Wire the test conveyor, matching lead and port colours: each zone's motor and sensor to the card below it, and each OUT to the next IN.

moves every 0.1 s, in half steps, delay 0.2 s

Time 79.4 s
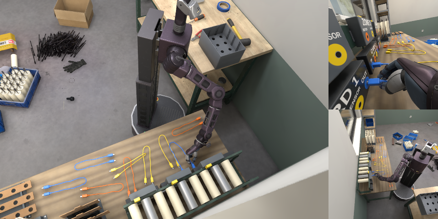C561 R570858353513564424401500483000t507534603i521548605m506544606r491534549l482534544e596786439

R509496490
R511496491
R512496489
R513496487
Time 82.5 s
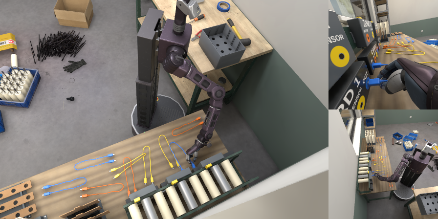C561 R570857353512565425401500484000t506535602i521548605m506544605r492535548l482535543e596785438

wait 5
R509498497t508516494r500501500
R501500509t508511496i498493497m499493496r500501501l500500501
R492506518t506499500i499501499m499503498r500498502l501499504e503502516
R484510524t505490502i500507500m500510500r500499504l500499504e500506513
R486506518t504489502i500507500m500512501l500499506
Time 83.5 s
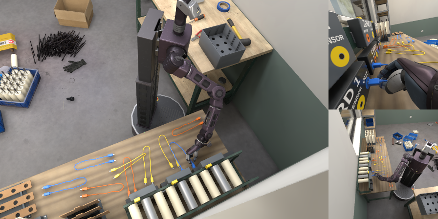C561 R570857354513564425401500483000t507534602i521548605m506544605r492535548l482535543e597785440

Rt502490501i500506500m500510501r500500503l500499504
Rm499504500
Rt500498500r500500502
Rr500500502
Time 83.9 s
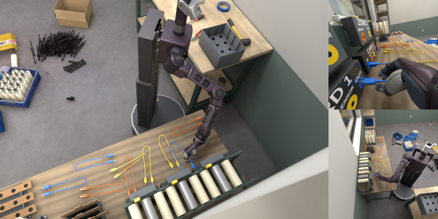C561 R568858357513564424401500483019t513524604i521555605m506555605r492534552l482533549e597786442

R501498498506496502500
R502496492516488503500r500500502
R504494487522482505500
R504494482523480506500
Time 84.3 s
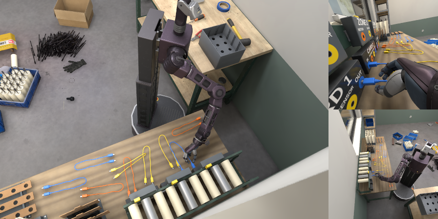C561 R568859357513565425402500482022t513522604i520556605m505556605r492534554l482533550e597786441

R506494483525480508500
R506494483525480508500
R506494483524480510500
R506494483524480510500
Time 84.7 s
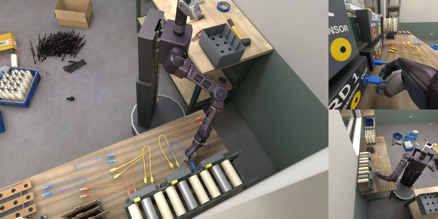C561 R570858353520577439405500469022t513522604i520556605m505556605r492534556l482533550e598780435

R504494487518484508500
R502496494
R500498500502498501500
R499498502
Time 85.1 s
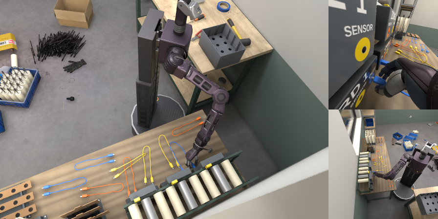C561 R571858350521587455410500457022t513522604i520556605m505556605r492534556l482533550e597773426

hold
hold
hold
Rt500505500i500496500m500495500
hold
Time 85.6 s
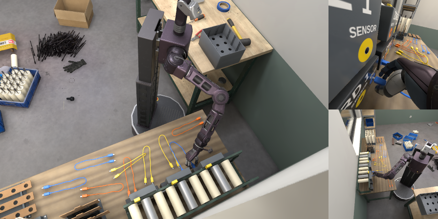C561 R571858350521587456410500456022t513522604i520556605m505556605r492534556l482533550e597772425

Rt500505500m500495500
Rt500499500i500496500m500495500
Rt500499500m500500499
Ri500496500m500501499
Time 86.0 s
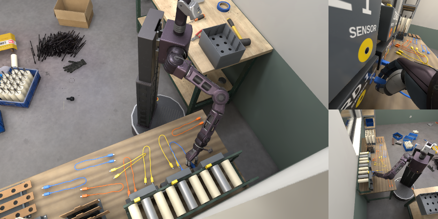C561 R571858350521587456410500456015t513525605i520552605m505552606r492534556l482533550e597772425

Ri500496500
Rt500502499i500499500
Rt501510498i499497499m500496499r500500499
Rt502518494i498494497m500492497r500500497l500500498
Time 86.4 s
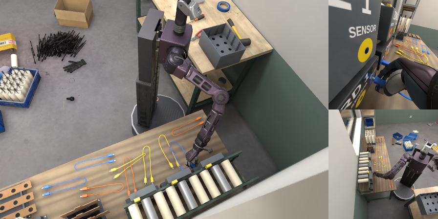C561 R571858350521587456410500456015t513523605i521549606m505553605r492534556l482533550e597772425

Rt502522492i498490496m500490496l501500498
Rt502520493i498490496
R499498504i498489496r500500498l501501498
R496498507r500500498
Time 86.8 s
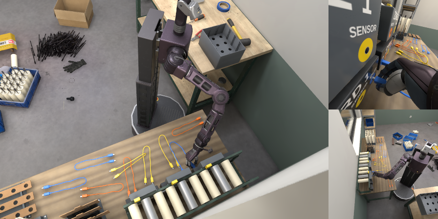C561 R571858350521587456410500456010t513527604i520550605m506551604r492534553l482533548e597772425

R494496513r500500498l500500498
R490496518
R489496520r500500498l500500498
R489498520
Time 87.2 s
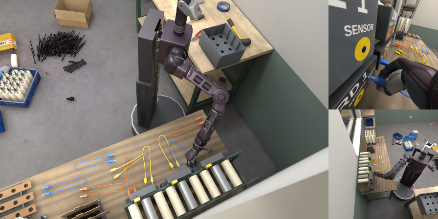C561 R570857352521587456410500456010t513527604i520549605m506551605r492534551l482533546e597773427

R493498515
Rr500501498l500501499
hold
hold
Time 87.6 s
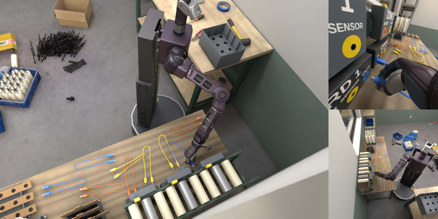C561 R569857354521587456410500456010t513527604i520549605m506551605r492534549l482533544e598774430

R504500495502504501500
R508500488504506501500
R511498487m499491496r499501499l500501499
R508498490
R504498493
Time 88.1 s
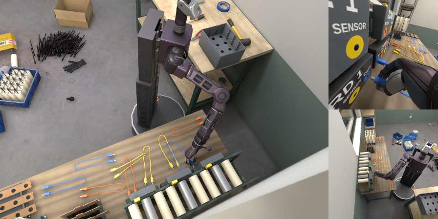C561 R570858353520588457409500458010t513527604i520549605m506551605r492535548l482534544e597770425

R502498494
hold
R500498500
hold
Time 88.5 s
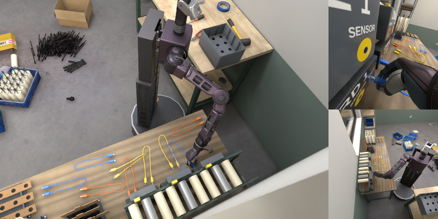C561 R571857351520588457409500459010t513527604i520549605m506551605r491535547l482535543e596770423

hold
hold
R505500497t504523490i497487494m499488494r500501500
R508500494t504525489i497486494
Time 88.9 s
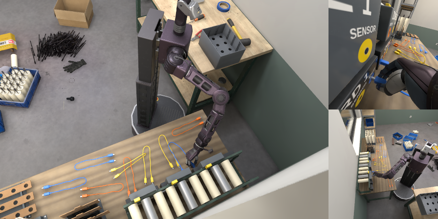C561 R571857351520588457409500459010t512527604i520549605m506551605r491535547l482535543e596770423

R511500491t505526489i497485494m499487494
R513500487496500499500t505525489
R513502485494500498500
R513502487493500496500
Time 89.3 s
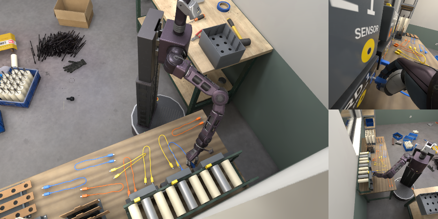C561 R572857350519588457409500459010t512528604i519550605m506551604r491536547l482535543e596770422

R513500487493500496500
R514500488
hold
R514500490t506526488i499486494
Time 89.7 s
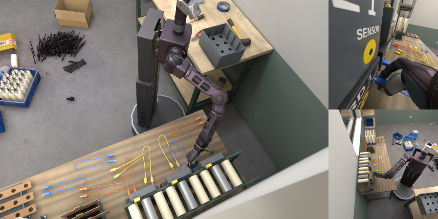C561 R572858349520586453409500460009t509528604i518549605m506551604r491536547l482535543e595772423

hold
hold
hold
hold
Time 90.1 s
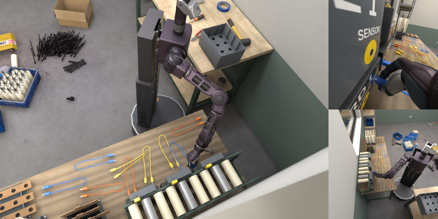C561 R572858348520586453408500460009t508529603i517550605m506551605r491536547l482535543e595772422

Rt509531484i499482492m498484492
Rt509532484m498483492
R513500492497498497500t509532483i500481492
R513502494
R513502492497498497500m505483491
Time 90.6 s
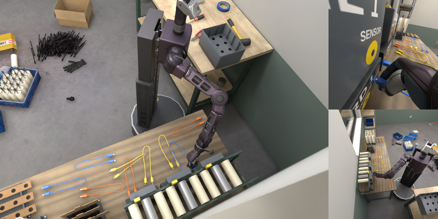C561 R573857348520586453409500460009t507529603i514550605m501551605r491536547l482535543e595772422

R514502490
R514502490496498499500
hold
hold
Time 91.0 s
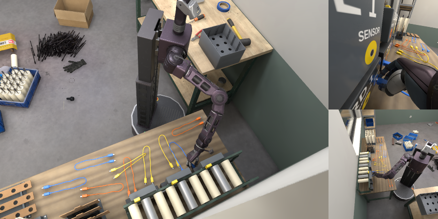C561 R572857348521585452409500459008t506529603i520550605m502551605r491536547l482535543e596773423

R516500488
R518498489
R518496489499498497500
R519496487497498497500
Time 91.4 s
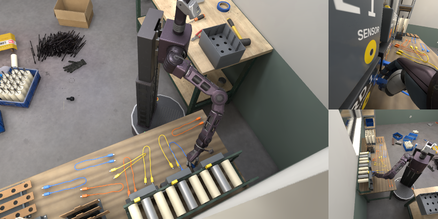C561 R572857348521585451408499460008t507529603i520550605m503551605r491536547l482535543e596773424

R521496486495498496500
hold
R521496486495496496500
hold
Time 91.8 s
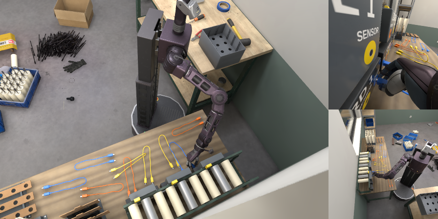C561 R572857348521584450408499460008t506530603i520550605m503552605r491536547l482535543e596774424

hold
R515496499t508525489i497486494m501486494
R508496513497498497500t503509497i499495498m501495498
R501500523489506494500t500499500i500501500m500501500
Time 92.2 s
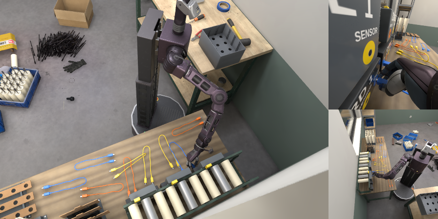C561 R572857348522584450408500460008t506530603i520550605m503552605r491536547l482535543e596774425

R493502529480516491500t499497500i501502500m500503500
R485504533473522491500t497495500i500502500m499504500
R483504534473524491500i500502499
R481506532473524491500t500496500i500503499m500501500e497530535
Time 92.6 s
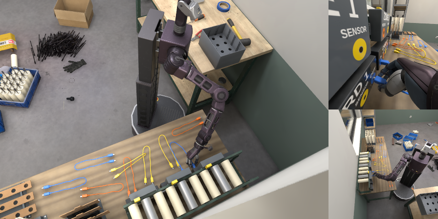C561 R572857351522578441406500466014t507527603i520554606m503555605r491536547l482535543e598778432

R483506526475524494500t503498501m502499500r500498502l500498502e495522522
R489506515484514497500t505498501i500501500m502499500r500499503l500499502e496514511
R496502507t505499501m502500500r500498506l501498505
Rl501499503
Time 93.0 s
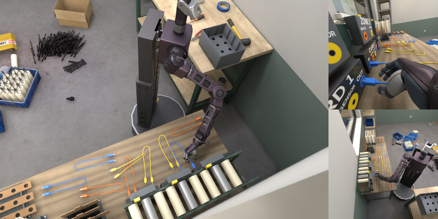C561 R569858357514565425402500482020t508523604i520557605m503556605r491535548l482534544e598784440

Rt502500500r500500502
Rm501500500r500500502l500500501
R499500502t501505500i500495500m501495500r500500503l500500503
R501504503
R502504501i500495500m500495500
